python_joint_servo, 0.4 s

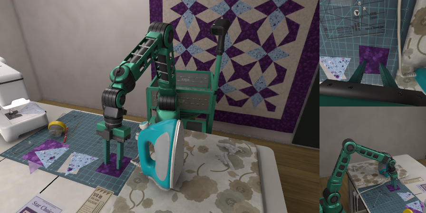R joints -1 18 -18 105 -8 46 4, 838 -185 17, 19 -5 -98, 22 98 0, 50. Camera 1387 133 575, -87 -19 -45, -21 98 -1
arm.servo_j([-0.025, 0.306, -0.315, 1.831, -0.147, 0.805, 0.073])
arm.gripper.move(0.050)

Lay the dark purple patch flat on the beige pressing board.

arm.servo_j([-0.025, 0.285, -0.319, 1.834, -0.156, 0.821, 0.034])
